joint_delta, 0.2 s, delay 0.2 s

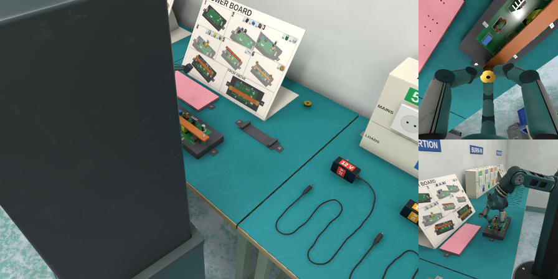R joints 47 11 92 -16 -67 -156, 347 -331 78, -2 0 -100, -35 94 1, 20, tips 0 -18 152, 16 9 152, -16 9 152. Torso joints 828. Base. Camera -426 51 754, 57 -41 -71, -60 -80 -2

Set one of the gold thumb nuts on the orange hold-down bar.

R500499489499511503485t500511494i486490492m514488492 B500500500
